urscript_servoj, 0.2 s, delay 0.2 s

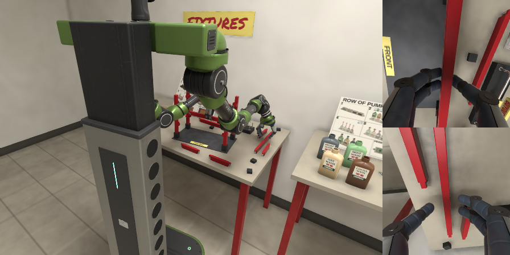R joints 9 40 58 -39 -87 -87, 723 -389 806, 20 -1 -98, 16 99 3, 40, tips 0 -30 146, 12 28 146, -12 28 147. L joints -26 34 79 -20 -73 -157, 683 -21 870, 7 5 -100, 100 -2 7, 10, tips 0 13 145, 12 -14 146, -12 -14 146. Torso joints 542. Base. Camera -633 -518 1477, 81 39 -44, 44 -90 1
servoj([0.1573, 0.6955, 1.0127, -0.6733, -1.5265, -1.5219]) # right
rq_move(174) # right
set_thumb([0.000, -0.030, 0.146]) # right
set_index([0.012, 0.028, 0.146]) # right
set_middle([-0.012, 0.028, 0.147]) # right
servoj([-0.4533, 0.5874, 1.3800, -0.3465, -1.2694, -2.7447]) # left
rq_move(235) # left
set_thumb([0.000, 0.013, 0.145]) # left
set_index([0.012, -0.014, 0.146]) # left
set_middle([-0.012, -0.014, 0.146]) # left
set_torso([0.542])
set_base([0.000, 0.000, 0.0000])

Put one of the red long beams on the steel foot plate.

set_thumb([0.000, -0.029, 0.146]) # right
servoj([-0.4443, 0.5717, 1.3719, -0.3297, -1.2384, -2.7371]) # left
rq_move(255) # left
set_thumb([0.000, -0.011, 0.133]) # left
set_index([0.012, 0.011, 0.133]) # left
set_middle([-0.012, 0.010, 0.133]) # left
set_base([0.000, 0.000, 0.0003])
